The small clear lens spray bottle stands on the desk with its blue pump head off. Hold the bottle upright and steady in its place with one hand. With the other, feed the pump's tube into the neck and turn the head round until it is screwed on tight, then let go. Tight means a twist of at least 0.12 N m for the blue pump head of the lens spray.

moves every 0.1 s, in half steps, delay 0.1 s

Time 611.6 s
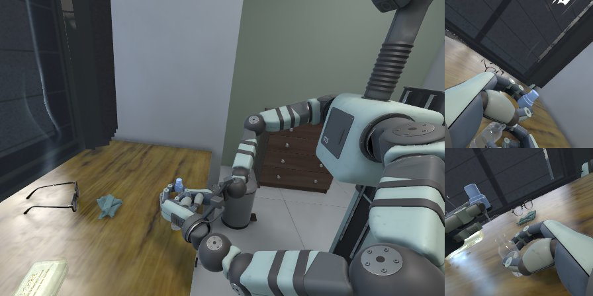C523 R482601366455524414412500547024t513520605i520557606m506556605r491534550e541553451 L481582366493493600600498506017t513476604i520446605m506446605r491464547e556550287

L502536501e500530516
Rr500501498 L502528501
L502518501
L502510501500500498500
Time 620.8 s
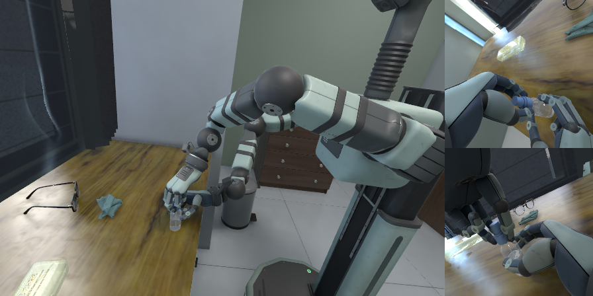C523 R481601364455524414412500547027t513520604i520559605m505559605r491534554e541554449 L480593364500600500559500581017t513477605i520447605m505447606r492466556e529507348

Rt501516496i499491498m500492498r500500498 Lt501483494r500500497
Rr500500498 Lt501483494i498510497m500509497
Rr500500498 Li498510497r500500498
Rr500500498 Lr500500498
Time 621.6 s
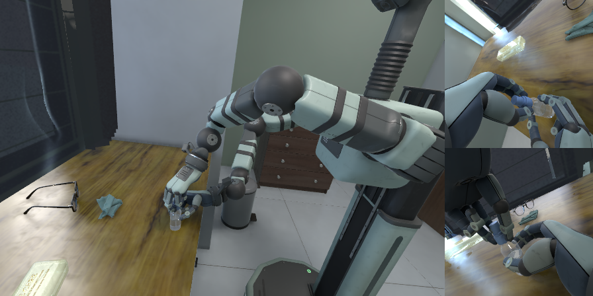C523 R481601364455524414412500547025t513521604i520558605m506559605r491534549e541554449 L480593364500600500559500580015t513475604i520447605m505448605r492466551e529507349

R504502499 L504500499500572500500
Rr500501499 L504500499500592500500r500499498
L503500497500600500500
R502500500 L502498500500602500500
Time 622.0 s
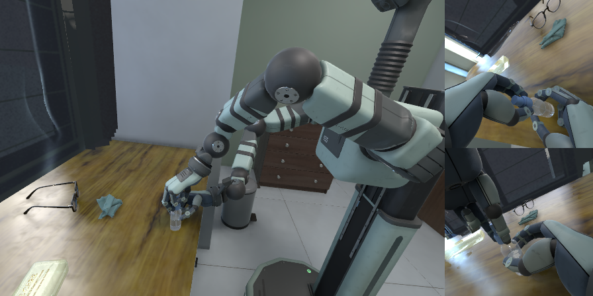C523 R481602364454524414412500547025t513521604i520559605m506558605r491535548e541554449 L481594365500600500590500544015t513475604i520447605m505448605r492466549e532499338

L502498500500604500500
L502500500500604500500r500499499
L502498501500606500500
L502498501500606500500
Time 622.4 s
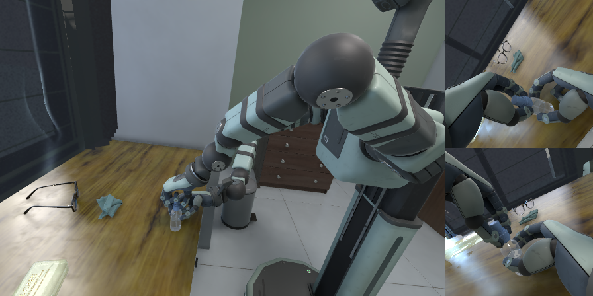C523 R481602364455524414412500547025t513521604i520558605m506558605r491536547e541554449 L481594364500600500596500472015t513475604i520447605m505448605r492465547e537497317

L502500500500606500500
L502500500500606502500
L502498500500606502500
L504498501498604500500
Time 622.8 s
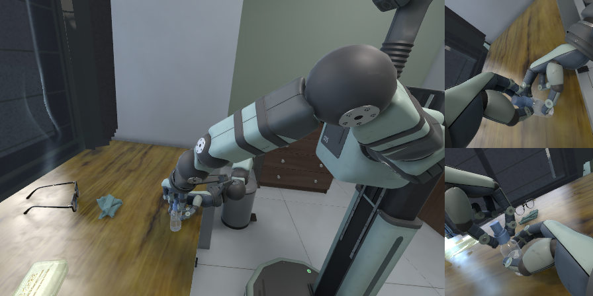C523 R481602364455524414412500547025t513521604i520558605m506558605r491536547e541554449 L481594364500600500559500419015t513475604i520447605m505448605r492464547e538501312

L504498501498604500500
L504500501498606500500
Rt500517495 L504500501498604499500
L504498499498602499500
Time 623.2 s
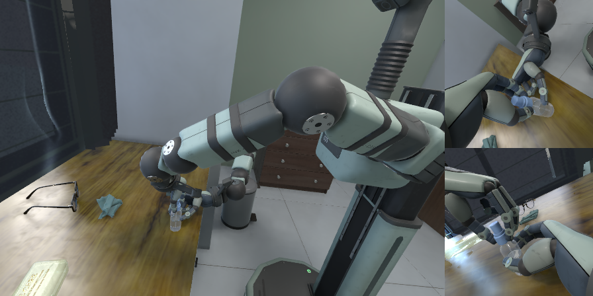C523 R481602364455524414412500547025t513521604i520558605m506558605r491536547e541554449 L481594364499600500477500403015t513475604i520447605m505448605r492464547e531508322

L504498499498590499500
L504498499498570500500
L506498499500542500500
hold
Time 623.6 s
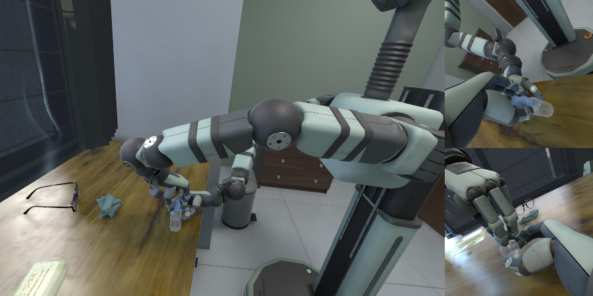C523 R481602364455524414412500547025t513521604i520558605m506558605r491536547e541554449 L480594364500600500423500436015t513475604i520447605m505448605r492464547e527521336

hold
L504498501498500500500
hold
L502498501t500486496i499508498m499507497
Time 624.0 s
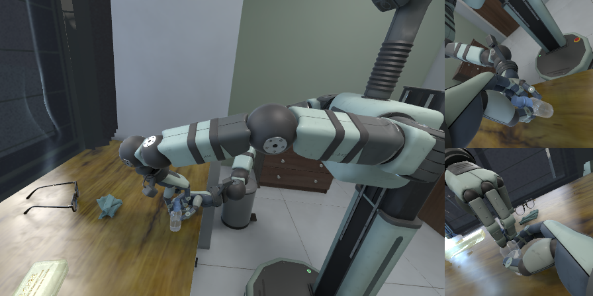C523 R482602364455524414412500547025t513521604i520558605m506558604r491536547e541554449 L481594364500600500419500442015t513475604i520447605m505448605r492464547e526523337

Lt500494499i500503499m500503499
R500502502 L504498499t501500500i500499500m501500500
Lt501500500m501499500
R501502504 L504496499500498500500t500500499i500499500m500499500
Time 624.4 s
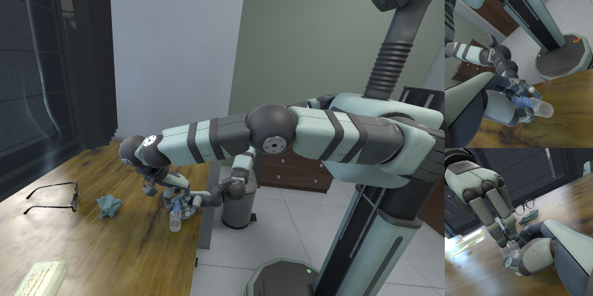C523 R481602364455524414412500547025t513521604i520558605m506558604r491536547e541554449 L481594364500600500419500442016t513476604i520447605m505448605r492464547e526523338

L504498499500480500500i500499500m500499500
L504498501500456500500t500502500i500498500m500498500
L504498499500430500500t501506500i500494500m500492500r500501502
L504498501500408500500t501509500i500492500m500488499r500501504
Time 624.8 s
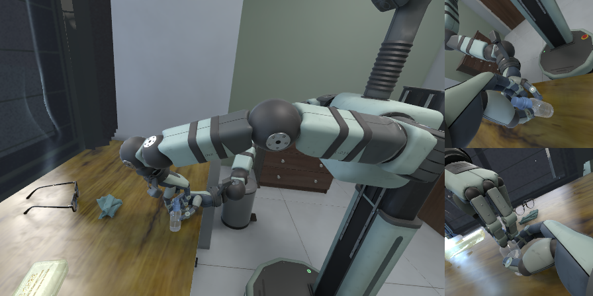C523 R481602364455524414412500547025t513521604i520558605m506558604r491536547e541554449 L481594364500600500424500435019t512478604i520446605m505446606r492464547e527519334

R502502501 L504496501502398500500t500506500m500492499r500502506e529440425
L503496503502396501500t500502500m500497500r500501505
L503498503500396502500r500501504
L501498504500398500500r500500503e532472445
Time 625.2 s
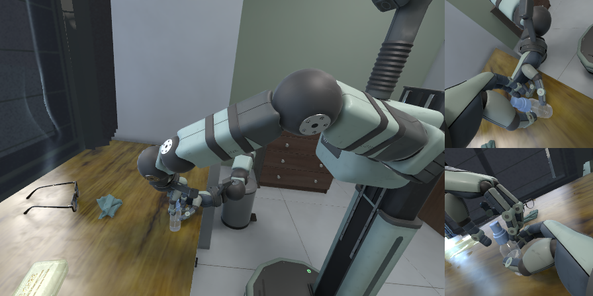C523 R481602364455524414412500547025t513521604i520558605m506558605r491536547e541554449 L481594364500600500490500400036t513485604i520438605m506436605r492466552e533506320

L501498504500396500500
L500498502500396500500
Rt499517495i499493499 L499498502500396502500
L499498502500398502500
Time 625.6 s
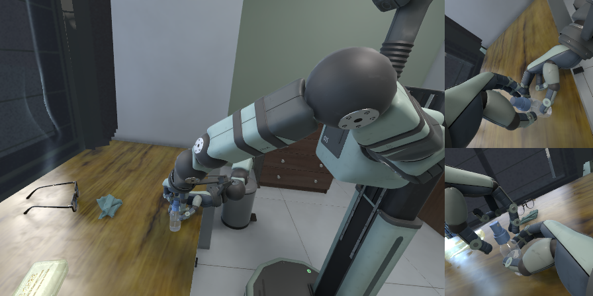C523 R481602364454524414412500547025t513521604i520558605m506558605r491536547e541554449 L481594364501600500561499421035t513484604i520437605m506436605r492466555e539500311

L499500504500396502500
L499498504500396502500
L499498502500396500500
L499498502500396500500e470514604
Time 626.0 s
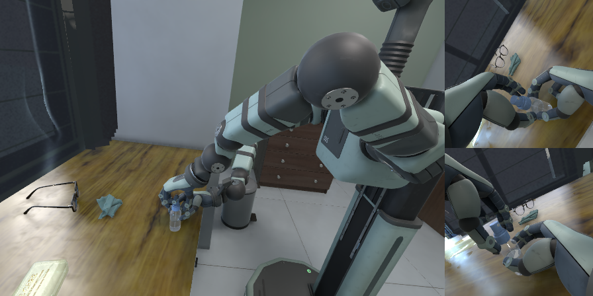C523 R481602364454524414412500547025t513521604i520559605m506558605r491536547e541554449 L481594364500600500597500475035t513484604i520437605m506436605r492466555e536496320

L499500502500394500500
L500500500500394500500
L502500500500408500500
L502500501500428500500e499520585
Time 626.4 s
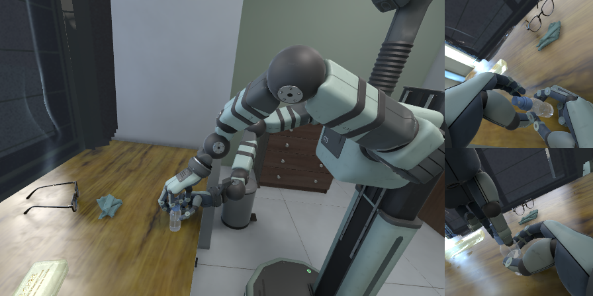C523 R481602364454524414412500547025t513521604i520559605m506558605r491536547e541554449 L480593364500600500584500555035t513484604i520437605m506436605r492466555e531500342

L502500501500456500500
L500498502500482502500
hold
L501500498500500500500
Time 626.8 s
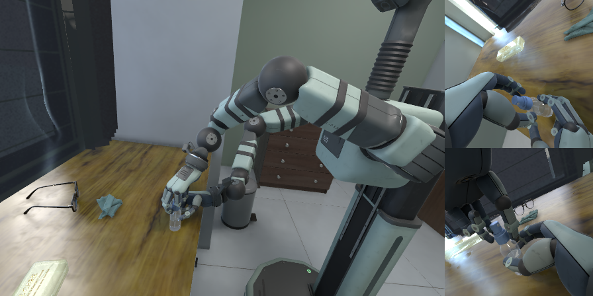C523 R481602364454524414412500547025t513521604i520559605m506558605r491536547e541554449 L480594365500600500559500581035t513484604i520437605m506436605r492466555e531503353

Li500501500m500501500
L500500500t499496500i500505500m500505500e502498510
L496500499t499492500i500508500m500508500e505494511
Lt500490500i500510500m500510500
